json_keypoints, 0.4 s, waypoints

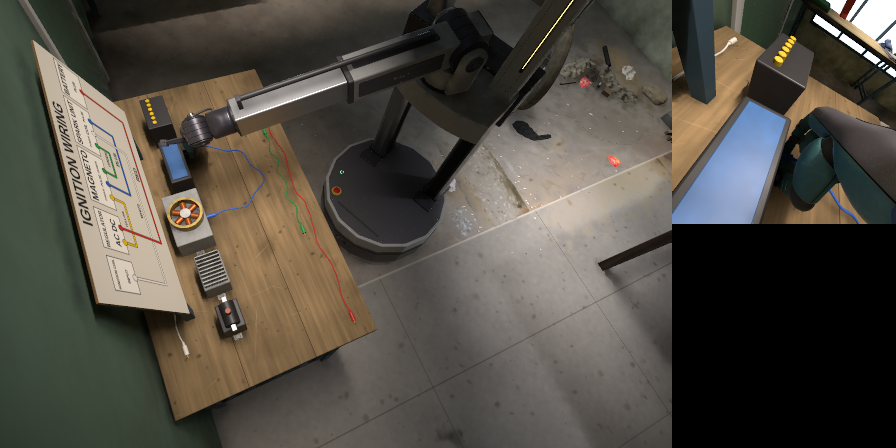R 727 -431 853, 20 5 -98, -51 -85 -14, 0, tips 15 38 104, 19 57 104, 7 33 70, -8 29 64, -17 30 56. Base. Camera 1075 289 2019, -39 -18 -91, -66 74 14
{"arm": {"points": [703.1, -436.6, 970.3, 732.2, -422.6, 854.3, 722.0, -439.6, 851.4], "thumb": [14.9, 38.2, 104.2], "index": [19.0, 56.9, 103.8], "middle": [6.9, 32.8, 70.1], "ring": [-8.2, 28.5, 64.1], "little": [-17.3, 30.4, 56.5]}, "base": [0.0, 0.0, 0.000]}

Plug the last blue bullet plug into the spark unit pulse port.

{"arm": {"points": [706.6, -438.7, 970.1, 735.5, -424.1, 854.2, 725.7, -441.3, 851.3], "thumb": [20.6, 56.1, 88.2], "index": [22.4, 42.2, 94.0], "middle": [6.8, 32.5, 70.6], "ring": [-8.7, 28.7, 62.4], "little": [-16.5, 30.4, 57.2]}, "base": [0.1, -0.5, 0.000]}
